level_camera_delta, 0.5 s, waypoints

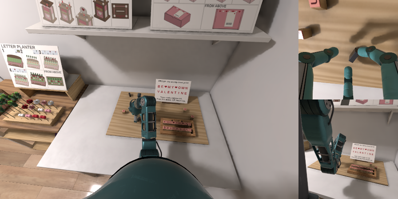R -85 668 415, -10 99 7, 81 12 -57, 45, tips 0 -31 153, 27 15 153, -27 16 153. Base. Camera 724, 0 76 64, 100 0 0

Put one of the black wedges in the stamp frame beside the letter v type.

R499515500500500500501t500499500i500500500m500500500 B500500500
